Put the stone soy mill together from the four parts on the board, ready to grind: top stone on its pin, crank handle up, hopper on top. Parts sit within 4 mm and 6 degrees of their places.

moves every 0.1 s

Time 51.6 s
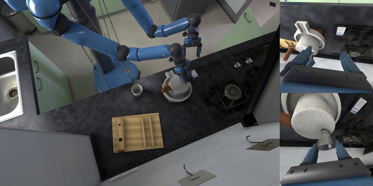C571 R580711343548578460564500577055e476690378 L591713385510579440598502520094e526716445

R501501499500500499500
R501502499
R500504500
R499505500
R499506500
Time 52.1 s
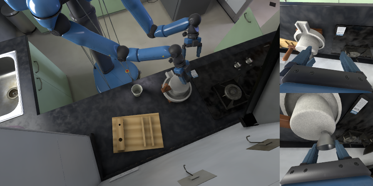C571 R580714343549577460564500577055e475691378 L591713385510579440598502520094e526716445

R500507500
R500507500
R500505500
R500504500
hold
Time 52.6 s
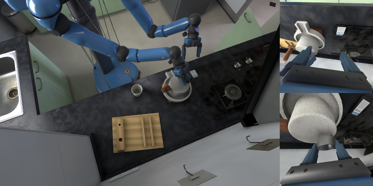C571 R580717343549577460564500577055e475692378 L591713385510579440598502520094e526716445

hold
hold
R499500500500500500521
hold
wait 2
R500500500
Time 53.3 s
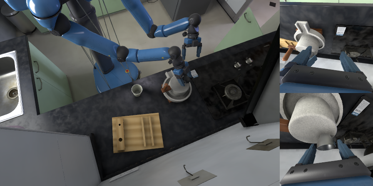C571 R580717343549577460564500577076e475692378 L591713385510579440598502520094e526716445

hold
R498496502
R494490505
R489485509
R485481513
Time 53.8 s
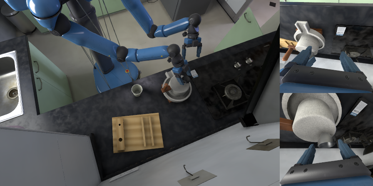C571 R577713345549577460564499577076e473694379 L591714385510579440598502520094e526716445

R480481517500500500518
R474485523
R470490526
R469492526
R473494522
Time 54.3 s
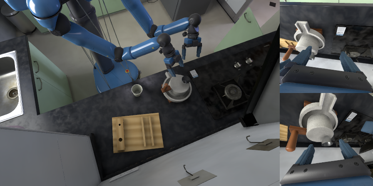C571 R563706357550577460563499577090e467704385 L591713385510579440598502520094e526716445

R482496516
R490498509
R496500504
R499500502
hold
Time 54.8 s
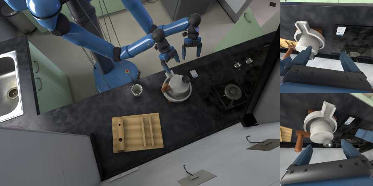C571 R557705362549577460564499577094e464707388 L591713385510579440598502520094e526716445

hold
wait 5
R499499500
hold
hold
hold
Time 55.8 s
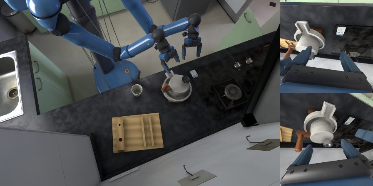C571 R557705362549577460564499577094e464707388 L591713385510579440598502520094e526716445

hold
hold
hold
